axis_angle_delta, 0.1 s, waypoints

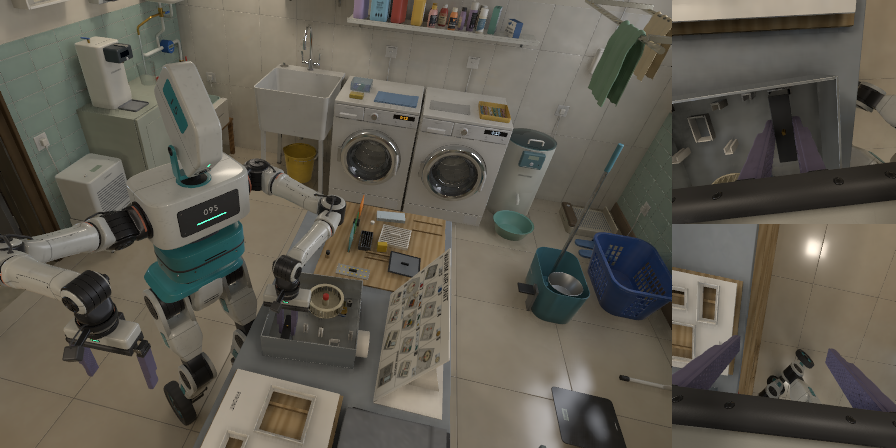R 450 -409 270, 0 0 -100, -82 -58 0, 128. L 466 34 61, -1 0 -100, -78 -62 0, 25. Base. Camera 1095 -477 1105, -53 58 -61, 70 71 7

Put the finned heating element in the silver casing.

right position: 0.0 0.0 0.0; rotation: 0.35 -0.14 0.93 0.6
left position: 0.0 0.0 -0.2; rotation: 0.32 -0.88 0.34 0.6; gripper: 0.0
base: 0.0 0.0 0.0
